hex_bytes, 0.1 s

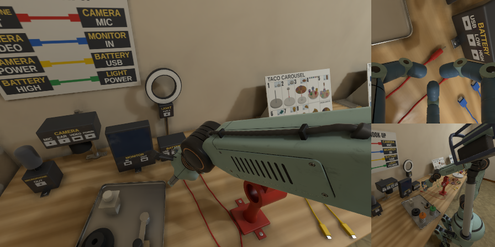R -15 415 338, -22 85 47, 61 -26 75, 20, tips 0 -18 132, 16 9 132, -16 9 132. Base. Camera 486, 0 56 83, 100 0 0

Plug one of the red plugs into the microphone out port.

8037FE81D800800800DB2800800800800800800800800800800800800
